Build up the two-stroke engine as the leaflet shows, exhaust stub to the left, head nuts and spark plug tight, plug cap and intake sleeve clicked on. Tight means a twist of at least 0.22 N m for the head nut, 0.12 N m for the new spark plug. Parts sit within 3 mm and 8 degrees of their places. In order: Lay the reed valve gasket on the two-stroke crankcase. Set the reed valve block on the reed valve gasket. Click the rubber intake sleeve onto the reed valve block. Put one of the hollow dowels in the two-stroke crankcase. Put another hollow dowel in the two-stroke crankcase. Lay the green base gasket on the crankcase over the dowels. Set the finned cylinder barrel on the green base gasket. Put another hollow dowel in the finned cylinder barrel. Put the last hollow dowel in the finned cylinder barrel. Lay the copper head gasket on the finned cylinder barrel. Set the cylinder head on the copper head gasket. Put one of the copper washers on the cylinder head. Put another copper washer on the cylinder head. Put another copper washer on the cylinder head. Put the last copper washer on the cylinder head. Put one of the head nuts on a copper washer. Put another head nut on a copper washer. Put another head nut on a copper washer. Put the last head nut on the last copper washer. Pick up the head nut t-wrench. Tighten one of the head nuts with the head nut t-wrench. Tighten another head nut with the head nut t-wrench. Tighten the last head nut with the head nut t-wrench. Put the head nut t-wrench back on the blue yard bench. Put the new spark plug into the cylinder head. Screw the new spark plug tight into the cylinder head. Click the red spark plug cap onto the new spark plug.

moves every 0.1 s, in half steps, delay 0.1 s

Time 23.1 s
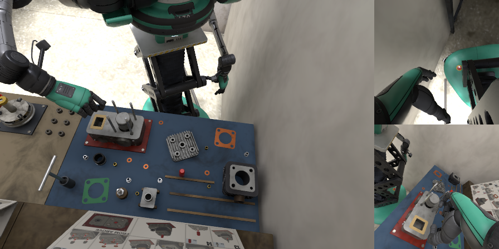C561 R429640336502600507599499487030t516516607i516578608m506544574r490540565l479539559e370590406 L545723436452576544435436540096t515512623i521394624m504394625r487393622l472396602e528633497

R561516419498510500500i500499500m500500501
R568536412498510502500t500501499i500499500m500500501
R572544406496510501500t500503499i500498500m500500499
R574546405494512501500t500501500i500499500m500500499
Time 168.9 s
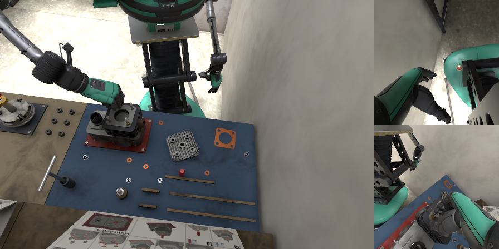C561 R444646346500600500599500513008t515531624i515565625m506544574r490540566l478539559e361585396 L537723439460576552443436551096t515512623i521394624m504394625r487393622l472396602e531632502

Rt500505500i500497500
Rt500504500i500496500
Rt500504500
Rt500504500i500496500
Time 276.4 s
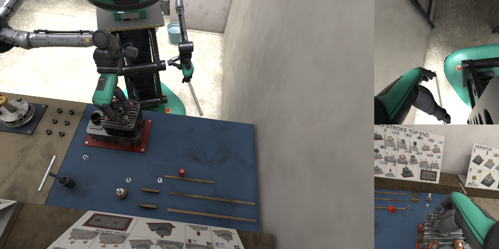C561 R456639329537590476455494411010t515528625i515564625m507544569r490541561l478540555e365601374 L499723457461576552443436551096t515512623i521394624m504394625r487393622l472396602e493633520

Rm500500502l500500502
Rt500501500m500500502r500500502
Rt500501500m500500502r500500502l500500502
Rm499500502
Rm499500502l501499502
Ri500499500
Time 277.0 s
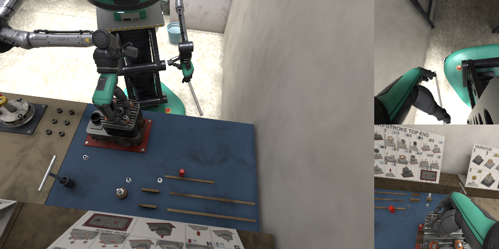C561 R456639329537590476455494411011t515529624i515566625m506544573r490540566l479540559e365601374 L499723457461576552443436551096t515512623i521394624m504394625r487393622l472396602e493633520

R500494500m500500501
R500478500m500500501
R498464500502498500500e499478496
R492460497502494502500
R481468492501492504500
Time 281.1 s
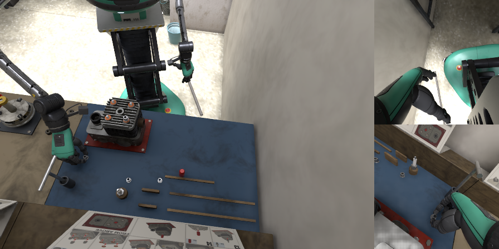C561 R414682311521598501502500400002t515534625i516559626m506544574r490540566l479539559e343605389 L499723457461576552443436551096t515512623i521394624m504394625r487393622l472396602e493633520

Rt500503499i500496499r500500499
Rt500505497i501494497m500500497r500500497l500500498
hold
Rt500509498i501492498m500500497r500500497l500500497
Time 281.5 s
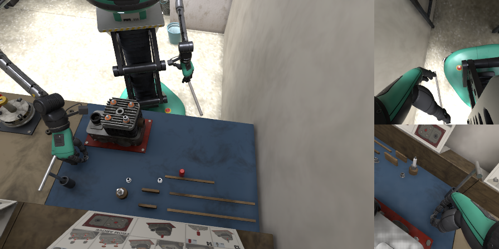C561 R413682311521598501502500400001t515534624i516558625m506544573r491540564l479539558e343605389 L499723457461576552443436551096t515512623i521394624m504394625r487393622l472396602e493633520

Rm500500497r500500497
Rt501509499m500500497l500500498
Rm500500497r499501498l500501498
R500496500
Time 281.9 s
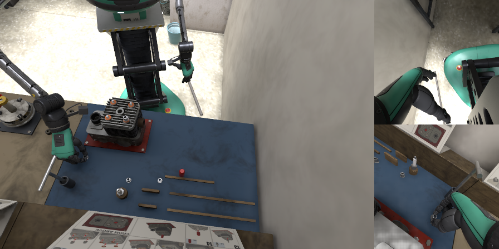C561 R413682311521598500502500400001t514535625i516558626m506544569r491540561l479539555e343605389 L499723457461576552443436551096t515512623i521394624m504394625r487393622l472396602e493633520

R500484500
R500464500m500500498r500501498l500501499
R500440500
R502420502
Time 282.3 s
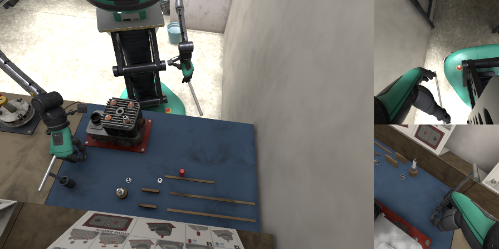C561 R414677311521598500501500400001t515535625i516558626m506544567r490541559l478541554e341602390 L499723457461576552443436551096t515512623i521394624m504394625r487393622l472396602e493633520

R505400507500492502500e483460506
R514390516500484502500e481454508
R529396530498470500500
R539414543500456498500
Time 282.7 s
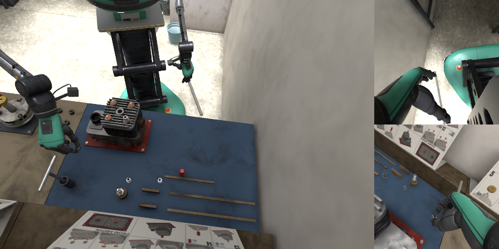C561 R416656314520598501509499400001t515535625i516558626m506544566r490542559l478541554e337594392 L499723457461576552443436551096t515512623i521394624m504394625r487393622l472396602e493633520

R548432552498446498500
R555446557498438498500
R557454562498436498500
R559452562499436496500
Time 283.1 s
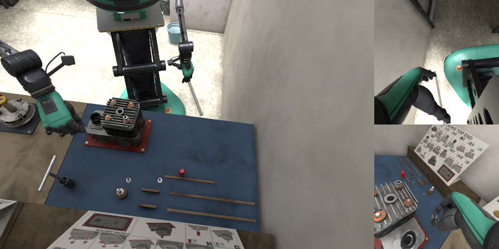C561 R426642325519598508548498412001t515535625i516558626m506544566r490542559l478541554e336591393 L499723457461576552443436551096t515512623i521394624m504394625r487393622l472396602e493633520

R559454562499436496500
R557456560498436498500
R550462553500444498500
R543470546500454498500e521494478
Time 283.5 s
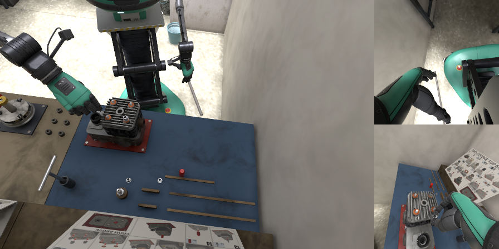C561 R438633339515598514582495442001t515535625i516558626m506544566r490542559l478541554e339591389 L499723457461576552443436551096t515512623i521394624m504394625r487393622l472396602e493633520

R532486534500466498500
R521504523500476498500
R513520512500486498500
R505526505
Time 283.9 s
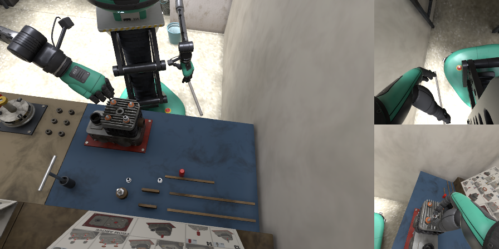C561 R444631345513598517592494462001t515535625i516558626m506544566r490542559l478541554e342591387 L499723457461576552443436551096t515512623i521394624m504394625r487393622l472396602e493633520

R500518500
R500506500
hold
hold
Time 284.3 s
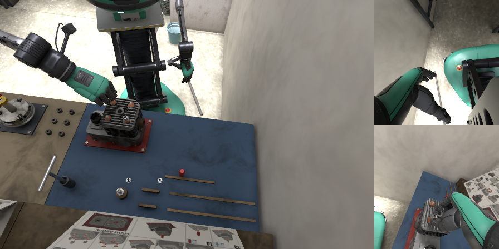C561 R444634345513598517593494463001t515535625i516558626m506544566r490542559l478541554e342592387 L499723457461576552443436551096t515512623i521394624m504394625r487393622l472396602e493633520

hold
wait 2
R498506498505500505500
R498510498509500509500
R500512498
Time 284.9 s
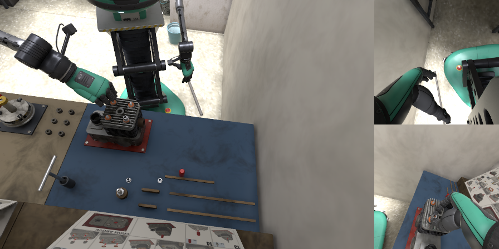C561 R444636345510597520593498463001t515535625i516558626m506544566r490542559l478541554e344592385 L499723457461576552443436551096t515512623i521394624m504394625r487393622l472396602e493633520

R500510498
R500508498
R502508498
R502508500
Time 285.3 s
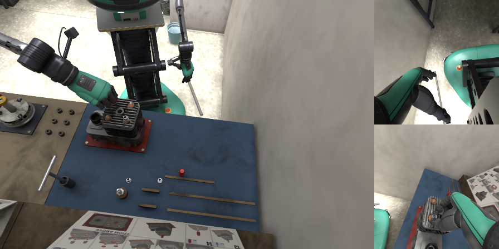C561 R444638345509597521593499463001t515535625i516558626m506544566r490542559l478541554e344593385 L499723457461576552443436551096t515512623i521394624m504394625r487393622l472396602e493633520

R500508500
hold
hold
R498502500500514500500
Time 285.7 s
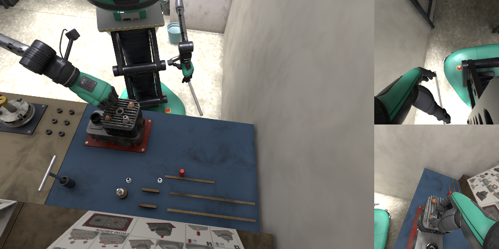C561 R444639345509597521593499463001t515535625i516558626m506544566r490542559l478541554e344593385 L499723457461576552443436551096t515512623i521394624m504394625r487393622l472396602e493633520

R498502500502528500500
R498502502500544500500
R496502501500558502500
R496502503500572502500
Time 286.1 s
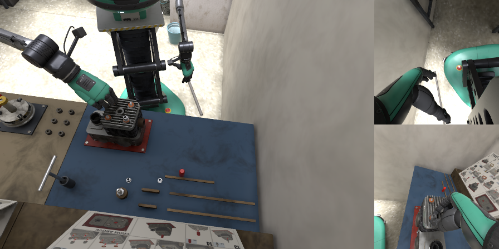C561 R444639345515597518578500437000t515535625i516558626m506544566r490542559l478541554e341592388 L499723457461576552443436551096t515512623i521394624m504394625r487393622l472396602e493633520

R496504503500582502500e495508505
R497504506500590502500
R498502504500594500500
R498502504498586500500
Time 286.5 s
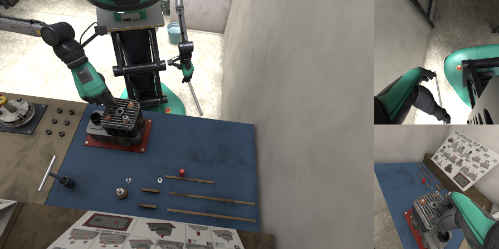C561 R443639345522597506526500403000t515536625i516558626m506544566r490542559l478541554e342594387 L499723457461576552443436551096t515512623i521394624m504394625r487393622l472396602e493633520

R500502504498572502500
R500502502500556502500
R500502502500542502500t501507498i501493498
R500502502500524502500t501503499i501497499
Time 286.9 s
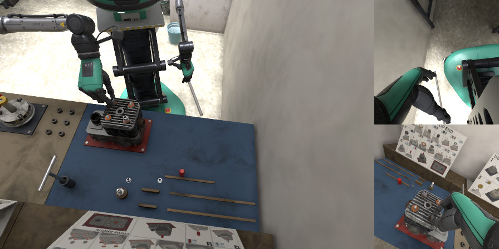C561 R443639346523597496484500401000t515536625i516558626m506544566r490542559l478541554e351597380 L499723457461576552443436551096t515512623i521394624m504394625r487393622l472396602e493633520

Rt500499500i500501500
R498502500i500501500
Rt500498500i499502500e502492498
Rt500498500i499502500
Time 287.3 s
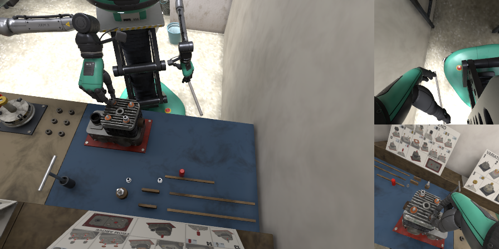C561 R443639346522597495480499402003t515534625i516560626m506544566r490542559l478541554e352597380 L499723457461576552443436551096t515512623i521394624m504394625r487393622l472396602e493633520

Rt500496500i499505500
Rt500494499i499506499m500500502r500500502l501499502
Rt500496499l500499504
Ri500502499m500500502l500500503
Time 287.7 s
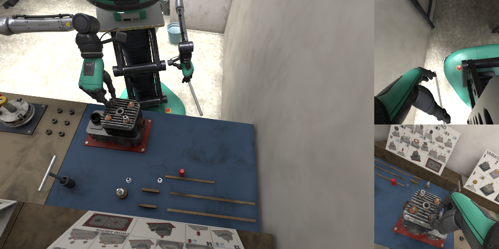C561 R443639346522597495480499402011t515529624i515565625m506544568r490542560l478540555e352596379 L499723457461576552443436551096t515512623i521394624m504394625r487393622l472396602e493633520

Rm500500502r500500502l500500502
Rm500500502l500500502
Rm500500502r500500502
Ri500499500m500500502r500500502
Rt500501500m500500502r500500502l501499501
R500498500m500500502
R500486500m500500502r500499501
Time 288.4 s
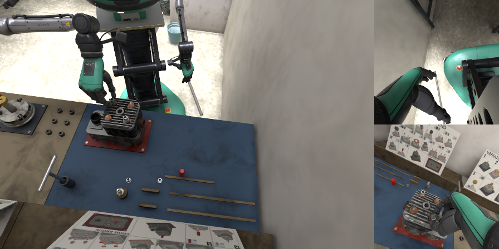C561 R443639346522597495480499402011t515529624i515565625m506544571r490542564l478540559e352596379 L499723457461576552443436551096t515512623i521394624m504394625r487393622l472396602e493633520

R500470500m500500502r500499501
R500452500m500500502r500499501
R500440500r500499501
R500444500
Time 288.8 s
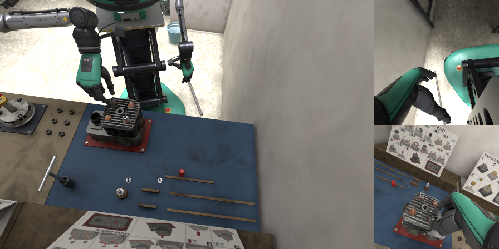C561 R443631346522597495480499402010t515529624i515565625m506543574r490540565l479539559e353593379 L499723457461576552443436551096t515512623i521394624m504394625r487393622l472396602e493633520

R500458500
R500476500
hold
hold
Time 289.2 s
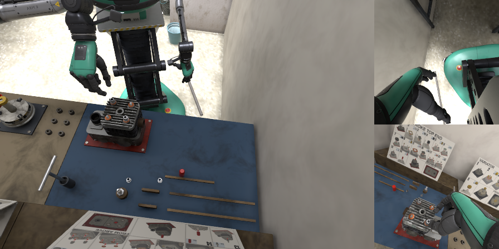C561 R443624346522597495480499402010t515529624i515565625m506543574r490540566l479539559e353591378 L499723457461576552443436551096t515512623i521394624m504394625r487393622l472396602e493633520

hold
B502499501
B509496506
B519492514
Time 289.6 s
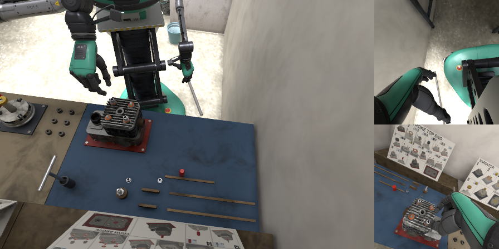C561 R444623345522597495481499402010t515529624i515565625m506543574r490540566l479539559e353591376 L499723456460576551442436551096t515512623i521394624m504394625r487393622l472396602e492633519

B529489520
B533488523
B532489522
B526491518
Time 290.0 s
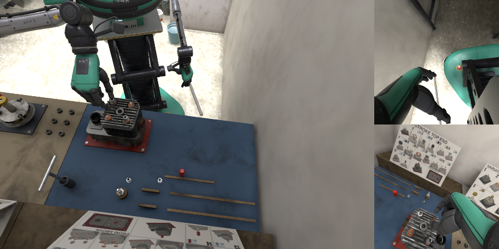C561 R449625330522597497487500401010t515529624i515565625m506543574r490540566l479539559e357591357 L498723445457576549439435547096t515512623i521394624m504394625r487393622l472396602e487633508

B515494511
hold
hold
hold
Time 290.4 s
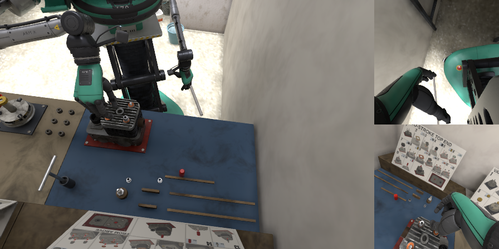C561 R451624327522597497489499401010t515529624i515565625m506543574r490540566l479539559e359591351 L497723443456576548439436546096t515512623i521394624m504394625r487393622l472396602e485633505

hold
hold
hold
hold
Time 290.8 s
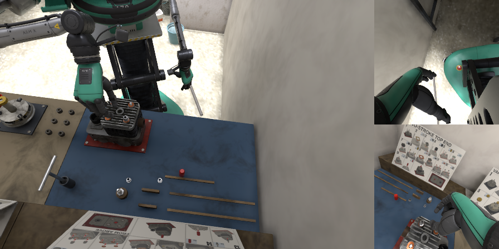C561 R451624327522597497489500401010t515529624i515565625m506543574r490540566l479539559e359591351 L497723442456576548439436546096t515512623i521394624m504394625r487393622l472396602e485633505

hold
R500484500500504500500
R500472496500508502500
R503478488502512502500
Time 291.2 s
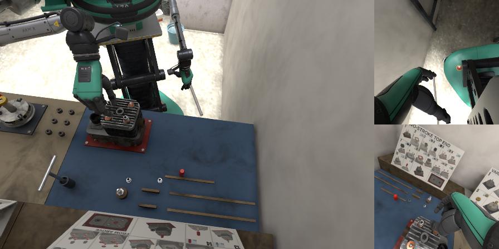C561 R451621327522598496486499401010t515529624i515565625m506543574r490540566l479539559e360590351 L497723443456576548439436546096t515512623i521394624m504394625r487393622l472396602e485633505

R504498480503520504500
R506528468503530506500
R508558455505538507500
R510582439507546509500
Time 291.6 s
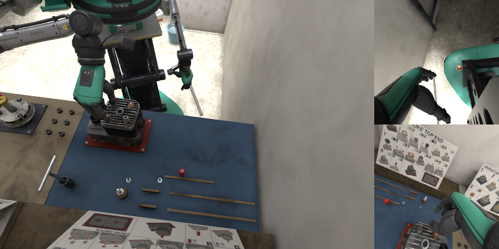C561 R452626320517598495466502406010t515529624i515565625m506543574r490540566l479539559e368592347 L497723443456576548439436546096t515512623i521394624m504394625r487393622l472396602e485633505

R513598429507554509500e572532485
R513604425507558511500e584534488
R513606425507560511500e594538494
R513602429507558511500e599538500
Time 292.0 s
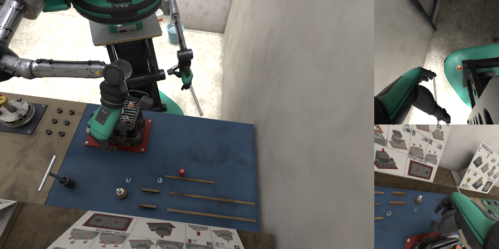C561 R455648305508600497431503428010t515529624i515565625m506543574r490540566l479539559e386600345 L497723443456576548438436546096t515512623i521394624m504394625r487393622l472396602e485633505

R513596431505554509500e604534509
R509588443503546508500e599528516
R508578455501536506500
R503562474501524504500
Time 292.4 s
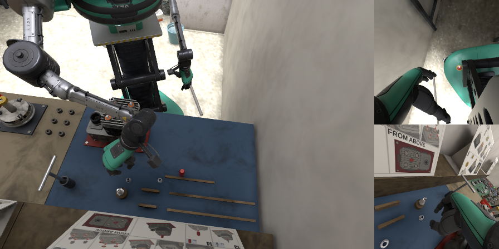C561 R456667292500600500411500455010t515529624i515565625m506543574r490540566l479539559e407606348 L497723443456576548439436546096t515512623i521394624m504394625r487393622l472396602e485633505

R501544490500512500500
R500524498
R500508500498502500500
hold
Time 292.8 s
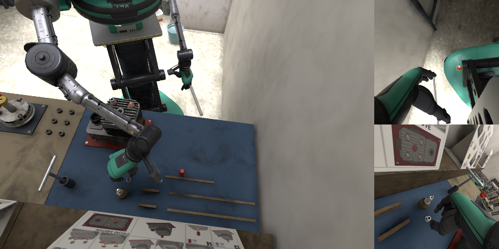C561 R456673291500600500408500461010t515529624i515565625m506543574r490540566l479539559e412608350 L497723443456576548439436546096t515512623i521394624m504394625r487393622l472396602e485633505

R500500500500500500500
hold
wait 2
R500510500
R498522500
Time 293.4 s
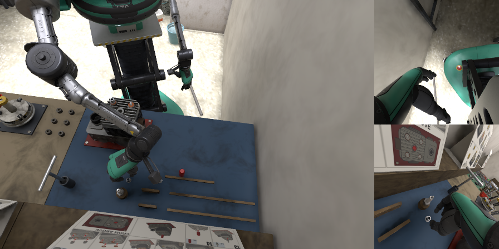C561 R456673291500600500408500461010t515529624i515565625m506543574r490540566l479539559e413608350 L497723443456576548439436546096t515512623i521394624m504394625r487393622l472396602e485633505

R498532500
R498534500
R502528502
R500520502
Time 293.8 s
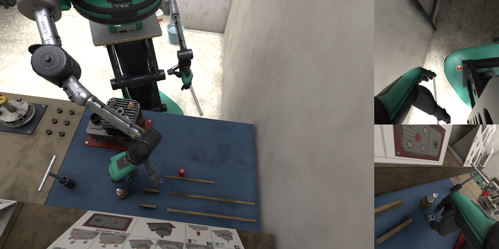C561 R456680291500600500408500461010t515529624i515565625m506543574r490540566l479539559e415611352 L497723443456576548439436546096t515512623i521394624m504394625r487393622l472396602e485633505

R500510500
hold
hold
Rt500502500i500499500
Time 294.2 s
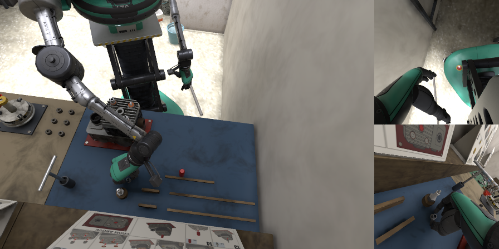C561 R456682291500600500408500461010t515529624i515565625m506543574r490540566l479539559e415612353 L497723443456576548439436546096t515512623i521394624m504394625r487393622l472396602e485633505

Rt500504500i500496500
Rt500504500
Rt500504500i500496500
Rt500504500i500496500
Rt500504500i500496500
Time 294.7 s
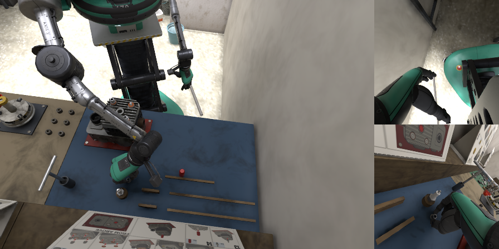C561 R456682291500600500408500461003t515534624i516560625m506544574r490540566l479539559e415612353 L497723443456576548439436546096t515512623i521394624m504394625r487393622l472396602e485633505

Rt500504500
Rt500503499i500497499
Rt501505498i501495498m500500497r500500498l500500498
Rr500500497
Rt501507498i501493498m500500497r500500497l501500497
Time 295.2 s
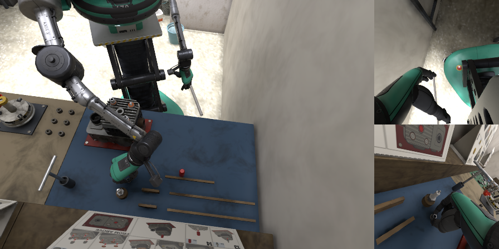C561 R456682291500600500408500461001t515535624i516559625m507544573r490540565l479539558e415612353 L497723443456576548439436546096t515512623i521394624m504394625r487393622l472396602e485633505

Rm500500497r500500497
Rm500500497r500500497l501501498
R500498500500498500500
R500482500500494500500m500500497r500501498l500501498
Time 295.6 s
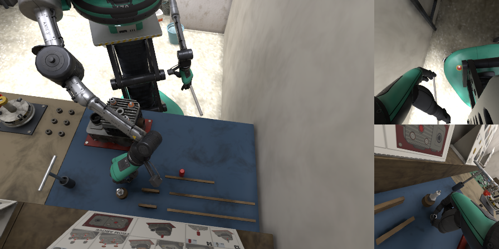C561 R456682291500600500408500461001t515536624i516558625m507544569r490540561l479540555e415612353 L497723443456576548439436546096t515512623i521394624m504394625r487393622l472396602e485633505

R498458500500488500500
R498430502500476500500e447470473
R497412508500466500500e433460471
R494404517500454500500e417458473
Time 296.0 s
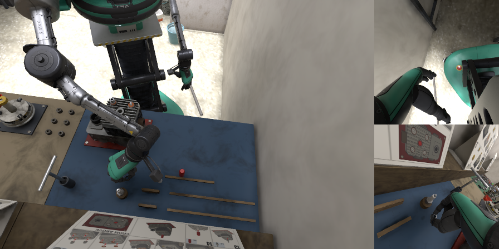C561 R456671291500600499414500449001t515536624i516558625m507544567r490541559l479541554e405606348 L497723443456576548439436546096t515512623i521394624m504394625r487393622l472396602e485633505

R488410529500442500500e406460480
R485428540500436502500e401466490
R482444548498432500500e402470498
R481456554498430500500
